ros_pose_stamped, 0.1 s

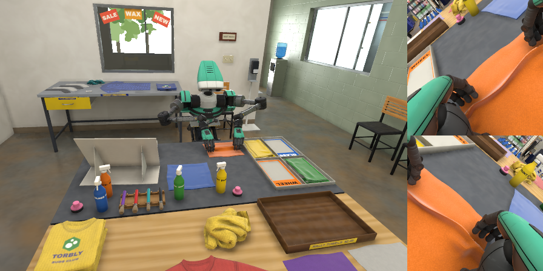R 619 -84 23, 3 8 -100, 99 16 4, 61, tips 15 9 124, 21 85 125, 4 85 125, -13 85 122, -28 88 110. L 612 102 23, 1 -8 -100, -99 15 -3, 62, tips 15 -8 125, 21 -85 126, 4 -86 126, -13 -86 121, -26 -84 111. Base. Camera 2096 -459 806, -89 19 -41, 20 98 4
right_pose: {position: {x: 0.6191, y: -0.0841, z: 0.0234}, orientation: {x: -0.648, y: -0.760, z: -0.040, w: 0.014}}
right_gripper: {position: 0.0612}
right_thumb: {thumb_x: 0.0146, thumb_y: 0.0089, thumb_z: 0.1241}
right_index: {index_x: 0.0211, index_y: 0.0849, index_z: 0.1253}
right_middle: {middle_x: 0.0038, middle_y: 0.0854, middle_z: 0.1251}
right_ring: {ring_x: -0.0126, ring_y: 0.0854, ring_z: 0.1219}
right_little: {little_x: -0.0277, little_y: 0.0880, little_z: 0.1096}
left_pose: {position: {x: 0.6118, y: 0.1023, z: 0.0225}, orientation: {x: 0.651, y: -0.758, z: 0.034, w: 0.020}}
left_gripper: {position: 0.0620}
left_thumb: {thumb_x: 0.0148, thumb_y: -0.0083, thumb_z: 0.1248}
left_index: {index_x: 0.0213, index_y: -0.0852, index_z: 0.1256}
left_middle: {middle_x: 0.0038, middle_y: -0.0855, middle_z: 0.1257}
left_ring: {ring_x: -0.0126, ring_y: -0.0859, ring_z: 0.1214}
left_little: {little_x: -0.0265, little_y: -0.0836, little_z: 0.1107}
base: {forward: 0.0000, left: 0.0000, turn_left: 0.000}

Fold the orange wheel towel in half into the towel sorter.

right_pose: {position: {x: 0.6195, y: -0.0842, z: 0.0189}, orientation: {x: -0.648, y: -0.760, z: -0.039, w: 0.014}}
right_thumb: {thumb_x: 0.0147, thumb_y: 0.0088, thumb_z: 0.1241}
right_index: {index_x: 0.0210, index_y: 0.0847, index_z: 0.1253}
right_middle: {middle_x: 0.0038, middle_y: 0.0850, middle_z: 0.1251}
right_ring: {ring_x: -0.0125, ring_y: 0.0856, ring_z: 0.1219}
right_little: {little_x: -0.0276, little_y: 0.0880, little_z: 0.1097}
left_pose: {position: {x: 0.6117, y: 0.1014, z: 0.0181}, orientation: {x: 0.651, y: -0.758, z: 0.034, w: 0.020}}
left_gripper: {position: 0.0617}
left_thumb: {thumb_x: 0.0149, thumb_y: -0.0083, thumb_z: 0.1248}
left_index: {index_x: 0.0213, index_y: -0.0854, index_z: 0.1256}
left_middle: {middle_x: 0.0038, middle_y: -0.0857, middle_z: 0.1257}
left_ring: {ring_x: -0.0126, ring_y: -0.0861, ring_z: 0.1214}
left_little: {little_x: -0.0271, little_y: -0.0866, little_z: 0.1096}
base: {forward: 0.0001, left: 0.0000, turn_left: 0.000}
